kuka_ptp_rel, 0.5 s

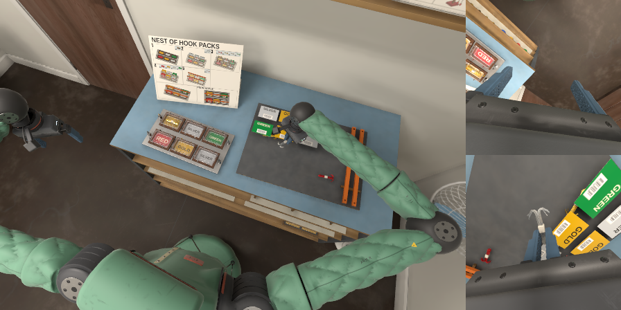R joints 115 61 -112 115 101 -85 101, 687 -329 102, 0 0 -100, 76 65 0, 10. L joints 127 87 -90 130 116 -115 68, 446 470 291, 0 0 -100, -34 94 0, 110. Torso joints 465. Base. Camera 214 -148 1000, 37 5 -93, 17 -99 2

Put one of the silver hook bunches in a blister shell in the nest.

R: PTP_REL {A1 -2.76, A2 -10.44, A3 3.42, A4 -0.12, A5 1.25, A6 1.67, A7 -22.75}
R: GRIP(8.6)
L: PTP_REL {A1 0.09, A2 -0.04, A3 0.09, A4 -0.03, A5 0.13, A6 -0.11, A7 0.06}
SET_torso({t1 -1.2})
